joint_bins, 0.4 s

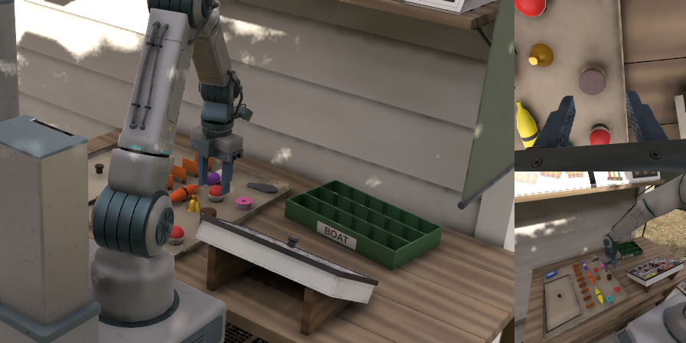R joints -17 21 3 118 -2 42 22, 466 142 108, -1 0 -100, -2 -100 0, 52. Torso joints 477. Base. Camera -867 -867 895, 76 51 -41, 58 -81 7

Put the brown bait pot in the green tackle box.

125 137 128 130 127 117 132 121 128 128 128 128
